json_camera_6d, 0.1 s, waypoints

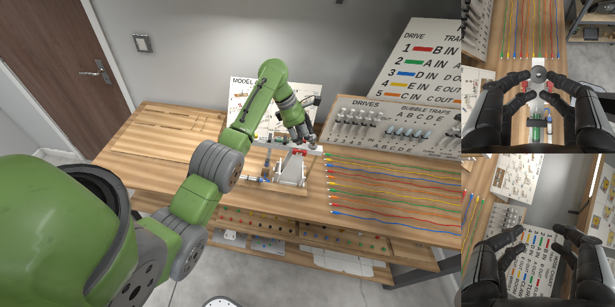R 536 -113 455, -26 -46 85, -22 -83 -51, 46, tips 18 -31 146, 18 31 146, -18 31 146, -18 -31 146. L 256 -55 704, 56 64 53, -22 73 -64, 24, tips 18 20 146, 18 -20 146, -18 -9 143, -18 10 143. Base. Head 29 49. Camera 762, 0 -66 -75
{"right": {"position": [0.536, -0.113, 0.455], "rotation": [-0.940, 0.320, -0.117, -0.219, -0.830, -0.513], "gripper": 0.046, "thumb": [0.018, -0.031, 0.146], "index": [0.018, 0.031, 0.146], "middle": [-0.018, 0.031, 0.146], "ring": [-0.018, -0.031, 0.146]}, "left": {"position": [0.256, -0.055, 0.704], "rotation": [0.800, -0.241, -0.550, -0.223, 0.731, -0.645], "gripper": 0.024, "thumb": [0.018, 0.020, 0.146], "index": [0.018, -0.020, 0.146], "middle": [-0.018, -0.009, 0.143], "ring": [-0.018, 0.010, 0.143]}, "base": [0.000, 0.000, 0.000], "head": [0.501, 0.848]}

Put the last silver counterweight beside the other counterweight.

{"right": {"position": [0.536, -0.113, 0.455], "rotation": [-0.943, 0.310, -0.123, -0.207, -0.834, -0.511], "gripper": 0.047, "thumb": [0.018, -0.031, 0.147], "index": [0.018, 0.032, 0.146], "middle": [-0.018, 0.030, 0.147], "ring": [-0.018, -0.030, 0.147]}, "left": {"position": [0.259, -0.052, 0.707], "rotation": [0.780, -0.264, -0.568, -0.223, 0.730, -0.646], "gripper": 0.010, "thumb": [0.018, 0.013, 0.144], "index": [0.018, -0.009, 0.143], "middle": [-0.018, -0.009, 0.143], "ring": [-0.018, 0.010, 0.143]}, "base": [0.000, -0.001, 0.001], "head": [0.503, 0.848]}
